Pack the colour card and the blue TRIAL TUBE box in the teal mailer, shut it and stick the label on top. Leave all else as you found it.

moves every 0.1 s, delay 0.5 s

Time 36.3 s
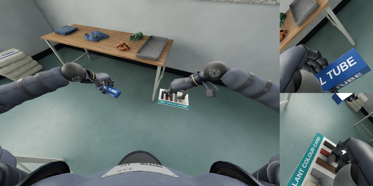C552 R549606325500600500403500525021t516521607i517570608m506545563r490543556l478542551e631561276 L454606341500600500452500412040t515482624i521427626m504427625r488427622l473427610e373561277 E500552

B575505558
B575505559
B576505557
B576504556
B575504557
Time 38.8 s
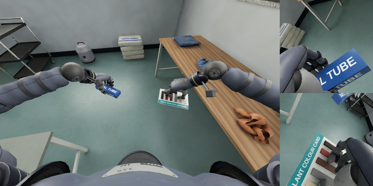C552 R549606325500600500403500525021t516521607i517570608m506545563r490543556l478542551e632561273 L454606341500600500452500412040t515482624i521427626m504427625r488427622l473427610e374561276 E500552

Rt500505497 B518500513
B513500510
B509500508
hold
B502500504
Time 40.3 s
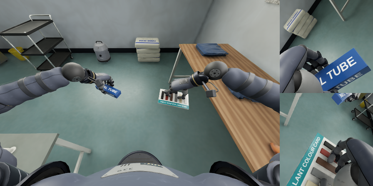C552 R549606325500600500403500525021t517522607i517571608m506545563r490543556l478542551e632561272 L454606341500600500452500412040t515482624i521427626m504427625r488427622l473427610e375561277 E500552

R499500500 B546501536
B549502539
B553502542
B556502544
B559502546
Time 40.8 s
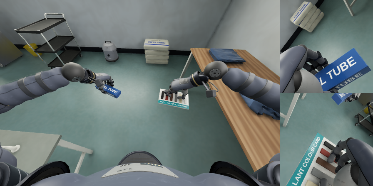C552 R549606325500600500403500525021t517522607i517571608m506545563r490543556l478542551e632561274 L454606341500600500452500412040t515482624i521427626m504427625r488427622l473427610e374561277 E500552

B561503549
L499499500 B564503551
B566503552
B568504553
B570504555
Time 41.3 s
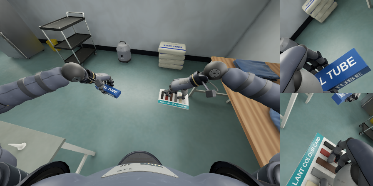C552 R549606325500600500403500525021t517522607i517571608m506545563r490543556l478542551e631561276 L454606341500600500452500412040t515482624i521427626m504427625r488427622l473427610e374561277 E500552

B572504555
B573504555
B574504558
B575504558
B575505559
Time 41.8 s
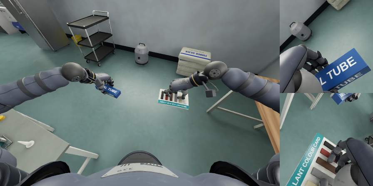C552 R549606325500600500403500525021t517522607i517571608m506545563r490543556l478542551e631561276 L454605341500600500452500412040t515482624i521427626m504427625r488427622l473427610e373561277 E500552

B576505559
B576505558
B576504557
B575505557
B574505557
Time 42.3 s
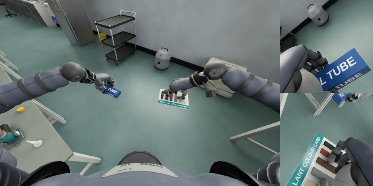C552 R549606325500600500403500525021t517522607i517571608m506545563r490543556l478542551e631561277 L454605341500600500452500412040t515482624i521427626m504427625r488427622l473427610e373561277 E500552

B573504556
B572504553
B570504553
B568504552
B566504549
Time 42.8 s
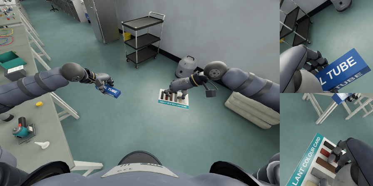C552 R549606325500600500403500525021t517522607i517571608m506545563r490543556l478542551e631561277 L454605341500600500452499412040t515482624i521427626m504427625r488427622l473427610e373561277 E500552

B565503547
B562503544
B559503543
B556502542
B553502538
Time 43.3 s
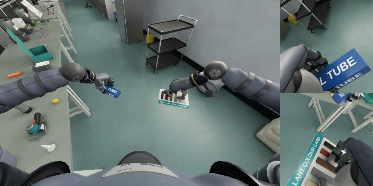C552 R549606325500600500403500525021t517522607i517571608m506545563r490543556l478542551e631561276 L454606341500600500452500412040t515482624i521427626m504427625r488427622l473427610e373561276 E500552

B550502536
L500499499 B547501534
B543501530
B539501528
B535501526
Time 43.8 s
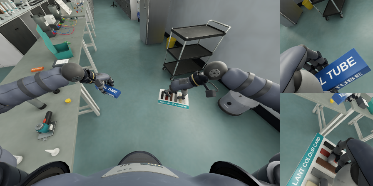C552 R549606325500600500403500525021t517522607i517571608m506545563r490543556l478542551e631561274 L454606341500600500452500412040t515482624i521427626m504427625r488427622l473427610e374561276 E500552

Rt499504498 B532500522
B528500519
B523500517
R502500499 L502499499 B518500514
R501499498 L501498498 B514500511
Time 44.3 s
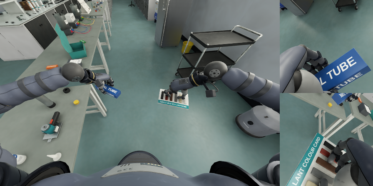C552 R549606325500600500403500525021t517522607i517571608m506545563r490543556l478542551e632561273 L454606341500600500452499412040t515482624i521427626m504427625r488427622l473427610e374561276 E500552

B510500509
L500498499 B506500507
hold
hold
hold
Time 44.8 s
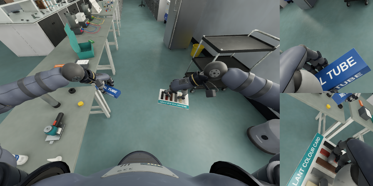C552 R550606325500600500403500525021t516522607i517571608m506545563r490543556l478542551e632561270 L454606341500600500452500412040t515482624i521427626m504427625r488427622l473427610e375561276 E500552

B501500500
B503500499
B506500499
B510500499
B514500499
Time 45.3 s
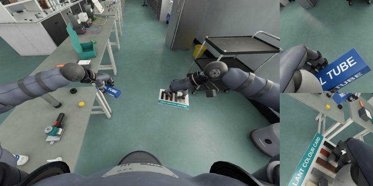C552 R549606325500600500403500525021t516522607i517571608m506545563r490543556l478542551e632561270 L454606341500600500452500412040t515482624i521427626m504427625r488427622l473427610e375561276 E500552

B518500498
B522500497
B525500497
B529500497
B532500497
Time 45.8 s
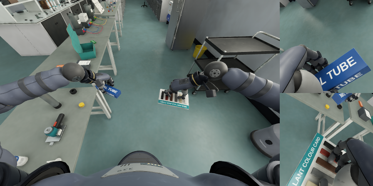C552 R549606325500600500403500525021t516522607i517571608m506545563r490543556l478542551e632561271 L454605342500600500452500412040t515482624i521427626m504427625r488427622l473427610e375561277 E500552

B536500496
B539500496
B542500497
B545500497
B548499497
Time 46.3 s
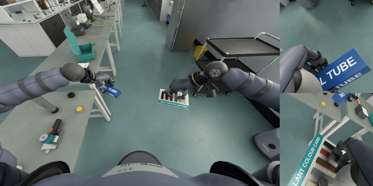C552 R549606325500600500403500525021t516522607i517571608m506545563r490543556l478542551e632561272 L454605342500600500452500412040t515482624i521427626m504427625r488427622l473427610e375561278 E500552

B551499496
B554499498
B557500499
B559500499
B561500497
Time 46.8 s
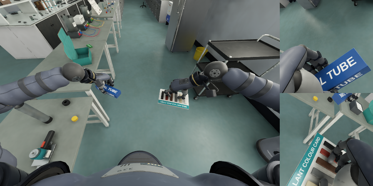C552 R549606325500600500403500525021t516522607i517571608m506545563r490543556l478542551e633561272 L454605342500600500452500412040t515482624i521427626m504427625r488427622l473427610e375561279 E500552

B564499496
B566499497
B568500498
B569500499
B571500497
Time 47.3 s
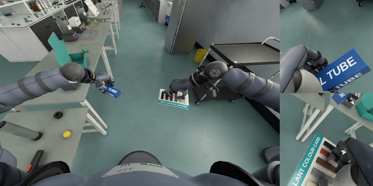C552 R549606325500600500403500525021t516522607i517571608m506545563r490543556l478542551e633561273 L454606341500600500452500412040t515482624i521427626m504427625r488427622l473427610e375561280 E500552

B572499496
B574499496
B575500498
B575500499
B576500497
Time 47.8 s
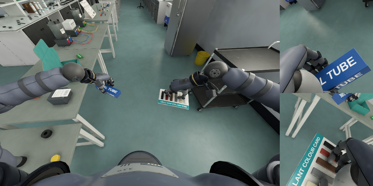C552 R549606325500600500403500525021t516522607i517571608m506545563r490543556l478542551e633561273 L454606341500600500452500412040t515482624i521427626m504427625r488427622l473427610e375561280 E500552

B576500496
B577500496
B577499496
B577499496
B576500498
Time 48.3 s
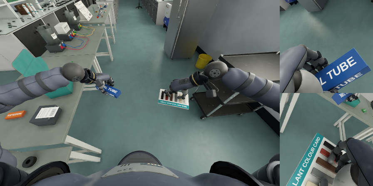C552 R549606325500600500403500525021t516522607i517571608m506545563r490543556l478542551e633561273 L454606341500600500452500412040t515482624i521427626m504427625r488427622l473427610e375561280 E500552

B576500498
B575500497
B574500496
B573500496
B572499496
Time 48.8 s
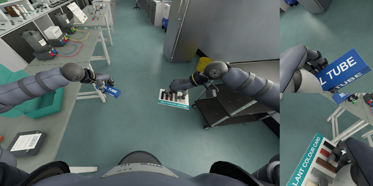C552 R549606325500600500403500525021t516522607i517571608m506545563r490543556l478542551e632561274 L454606341500600500452500412040t515482624i521427626m504427625r488427622l473427610e375561280 E500552

B571499496
B570500498
B568500499
B565500498
B563500497
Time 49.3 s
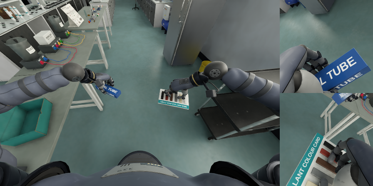C552 R549606325500600500403500525021t516522607i517571608m506545563r490543556l478542551e633561273 L454606341500600500452500412040t515482624i521427626m504427625r488427622l473427610e375561280 E500552

B561500497
B559500497
Rt498504499 B557500497
B554500497
B551500497
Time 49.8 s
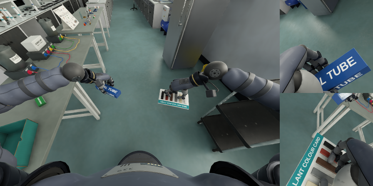C552 R549606325500600500403500525021t516522607i517571608m506545563r490543556l478542551e633561273 L454606341500600500452500412040t515482624i521427626m504427625r488427622l473427610e375561279 E500552

Lt501491499i499504499m501503499r499501499 B548500498
B545500498
B541500498
B538500498
B535500498
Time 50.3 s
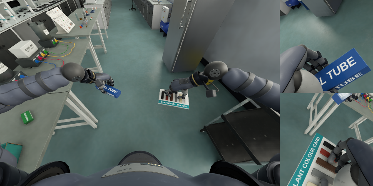C552 R549606325500600500403500525021t515522607i517571608m506545563r490543556l478542551e633561272 L454606341500600500452499412040t515482624i521427626m504427625r488427622l473427610e375561278 E500552

B532500498
B529500498
Rt501504499 B525500499
Lt499491499m500502500r500500501 B521500499
B517500500
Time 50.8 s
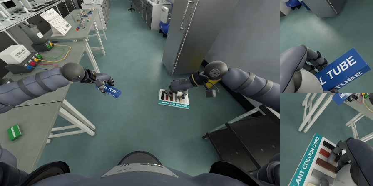C552 R549606325500600500403500525021t515522607i517571608m506545563r490543556l478542551e632561271 L454606341500600500452500412040t516482624i520427625m505427625r487427621l473427610e375561278 E500552

B514500500
Lm500503499r500502499 B510500500
B506500500
hold
B501500503
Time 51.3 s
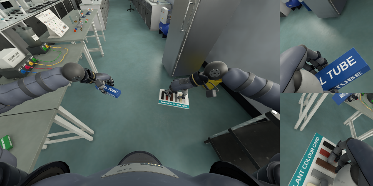C552 R549606325500600500403500525021t515521607i517570608m506545563r490543556l478542551e632561270 L454606341500600500452499412040t516482624i520427625m504427625r487427621l473427610e375561277 E500552

B502500508
B503500515
B504500521
R499500501 B505500527
L499499499 B507500532
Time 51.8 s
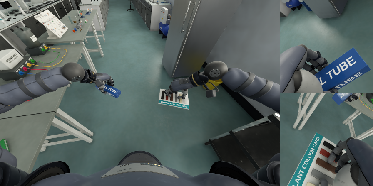C552 R549606325500600500403500525021t515521607i517570608m506545563r490543556l478542551e632561270 L454606341500600500452500412040t515482625i520427625m504427625r487427621l473427610e375561276 E500552

L499499499 B508500537
B509500542
B510500547
R499500500 B512500553
Lt498491498i501505499r501500500 B513500558
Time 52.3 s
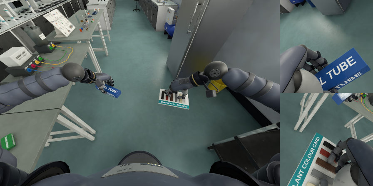C552 R549606325500600500403500525021t515521607i517570608m506545563r490543556l478542551e632561272 L454606341500600500452500412040t515482625i520427625m504427625r487427621l473427610e374561275 E500552

L499499500 B513500562
R499500500 B514501565
Rt501505498 L499499499 B515501569
Lt500491499l499499500 B516501573
B516501576
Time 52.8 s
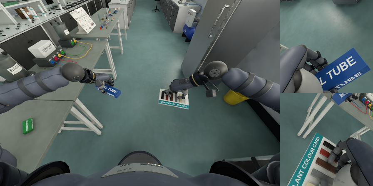C552 R549606326500600500403500525021t515521607i517570608m506545563r490543556l478542551e631561274 L454605341500600500452500412040t515482625i520427625m504427625r487427621l473427610e373561274 E500552

B517501579
B517501581
B518501583
B518501585
Lt501491499 B519502587
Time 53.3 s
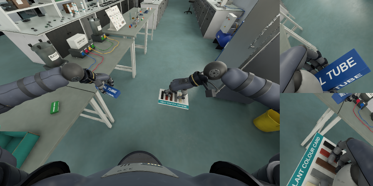C552 R549606326500600500403500525021t516521607i517570608m506545563r490543556l478542551e630561275 L454606341500600500452500412040t514482624i521427625m504427625r488426621l473426610e373561273 E500552

L499499499 B519502588
L499499499 B519502587
B518502586
B518502586
B519502584
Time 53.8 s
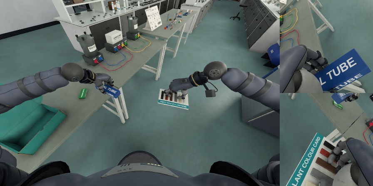C552 R549606325500600500403500525021t516521607i517570608m506545563r490543556l478542551e630561275 L454606341500600500452500412040t514482624i521427625m504427625r488426621l472426610e373561272 E500552

B519502583
B518502581
B517502579
B516502576
B516502573
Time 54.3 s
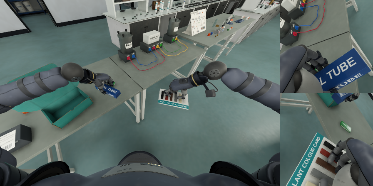C552 R549606326500600500403500525021t516521607i517570608m506545563r490543556l478542551e630561275 L454606341500600500452500412040t515482624i521427625m504427625r488426621l472426610e373561273 E500552

B515501570
Lt502491499 B514501566
L501499500 B514501563
B513501560
B512501555
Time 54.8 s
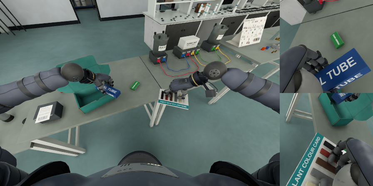C552 R549606325500600500403500525021t516521607i517570608m506545563r490543556l478542551e631561274 L454606341500600500452500412040t515482624i521427625m504427625r488426621l472426610e373561273 E500552

B510501551
B510501545
B509501540
B507501535
L501499500 B506501529
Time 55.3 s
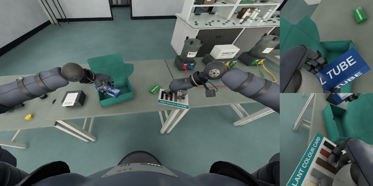C552 R549606325500600500403500525021t516521607i517570608m506545563r490543556l478542551e631561273 L454606341500600500452500412040t516482624i521427625m504427625r488427621l472426610e374561274 E500552

R501499499 B505501524
B504501518
R502500499 L502499500 B502501512
B501501506
Lt499491499
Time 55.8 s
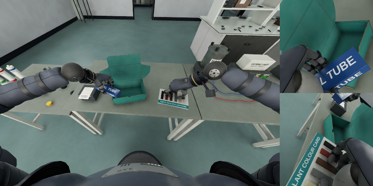C552 R549606325500600500403500525021t516521607i517570608m506545563r490543556l478542551e632561271 L454606341500600500452500412040t516482624i521427625m504427625r488427621l472426610e374561274 E500552

hold
hold
B500500500
B503500506
B511500520
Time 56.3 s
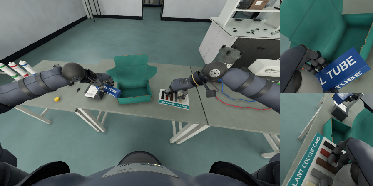C552 R549606325500600500403500525021t516521607i517570608m506545563r490543556l478542551e633561270 L454606341500600500452500412040t516482624i521427625m504427625r488427621l472426610e375561276 E500552

R499500501 B518501534
L497501503 B520501536
B515500524
B507500508
L504496495
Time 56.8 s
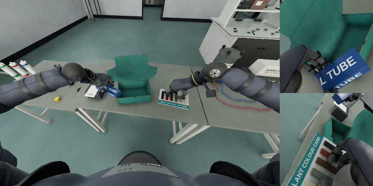C552 R549606326500600500403500525021t516521607i517570608m506545563r490543556l478542551e631561273 L454605342500600500452500412040t516482625i521427625m504427625r488427621l472426610e374561276 E500552

R504498494
hold
hold
hold
hold
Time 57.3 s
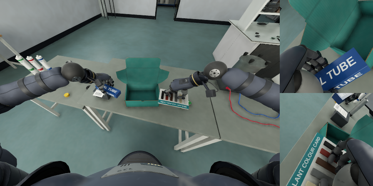C552 R550606325501600499403501525021t516521607i517570608m506545563r490543556l478542551e633561268 L454606341500600499452499412040t516482625i521427625m504427625r488427621l472426610e376561275 E500552

hold
hold
hold
R494503505500499500500 L498501501500502500500
R487507511500498500500 L496503502500504500500
